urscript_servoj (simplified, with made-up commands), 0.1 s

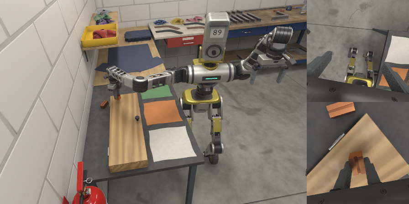R joints 107 46 80 94 -101 -87 -28, 24 -648 942, 1 0 -100, -92 38 -1, 28. L joints 151 5 -140 42 -24 115 -156, 444 139 1288, 0 0 -100, 0 -100 0, 110. Torso joints 352. Base. Camera 1197 -352 1793, -78 -2 -62, 1 100 -5
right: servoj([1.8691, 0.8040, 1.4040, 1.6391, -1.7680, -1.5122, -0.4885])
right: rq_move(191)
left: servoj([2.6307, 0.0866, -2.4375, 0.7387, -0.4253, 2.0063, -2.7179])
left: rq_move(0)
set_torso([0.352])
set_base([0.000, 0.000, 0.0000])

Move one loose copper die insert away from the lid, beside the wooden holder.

right: servoj([1.8984, 0.8692, 1.3574, 1.6935, -1.7726, -1.5035, -0.7615])
right: rq_move(255)
left: servoj([2.6315, 0.0879, -2.4376, 0.7415, -0.4254, 2.0048, -2.7179])
